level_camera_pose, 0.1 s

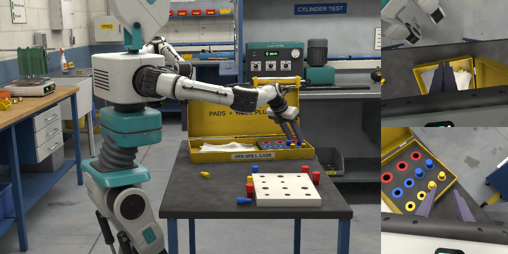R 420 479 1853, 45 82 37, 64 0 -77, 42. L -37 451 1966, 0 100 0, 1 0 100, 3. Base. Camera 576, -1 22 98, 100 3 0
R605620713545582537564500423042 L491613741500600500501500600003 B500500500

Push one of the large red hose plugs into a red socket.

R605620702544582537564500423042 L491613742500600500501500600006
